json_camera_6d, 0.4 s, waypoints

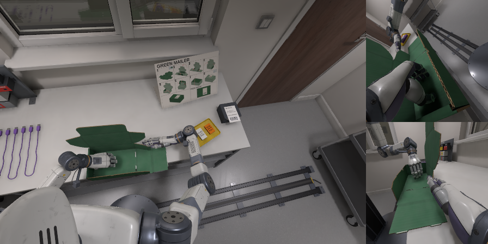R -142 184 1048, -47 83 30, -88 -44 -18, 29, tips 55 104 74, 26 144 97, 5 153 101, -17 145 98, -40 125 83. L -417 240 986, -13 33 93, -98 10 -17, 49, tips 15 -15 124, 21 -79 125, 4 -79 125, -12 -80 122, -27 -82 109. Base. Camera 1793, 12 -43 -89
{"right": {"position": [-0.142, 0.184, 1.048], "rotation": [0.016, 0.351, -0.936, -0.880, -0.439, -0.180], "gripper": 0.029, "thumb": [0.055, 0.104, 0.074], "index": [0.026, 0.144, 0.097], "middle": [0.005, 0.153, 0.101], "ring": [-0.017, 0.145, 0.098], "little": [-0.040, 0.125, 0.083]}, "left": {"position": [-0.417, 0.240, 0.986], "rotation": [0.150, 0.937, -0.314, -0.980, 0.100, -0.170], "gripper": 0.049, "thumb": [0.015, -0.015, 0.124], "index": [0.021, -0.079, 0.125], "middle": [0.004, -0.079, 0.125], "ring": [-0.012, -0.080, 0.122], "little": [-0.027, -0.082, 0.109]}, "base": [0.000, 0.000, 0.000]}

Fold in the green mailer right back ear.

{"right": {"position": [-0.186, 0.243, 1.015], "rotation": [0.020, 0.349, -0.937, -0.878, -0.442, -0.183], "gripper": 0.029, "thumb": [0.056, 0.104, 0.074], "index": [0.027, 0.143, 0.097], "middle": [0.005, 0.153, 0.101], "ring": [-0.018, 0.145, 0.098], "little": [-0.041, 0.124, 0.084]}, "left": {"position": [-0.419, 0.244, 0.995], "rotation": [0.149, 0.937, -0.316, -0.980, 0.096, -0.177], "gripper": 0.051, "thumb": [0.016, -0.016, 0.124], "index": [0.022, -0.086, 0.125], "middle": [0.004, -0.078, 0.125], "ring": [-0.012, -0.080, 0.121], "little": [-0.027, -0.082, 0.109]}, "base": [0.000, 0.000, 0.000]}
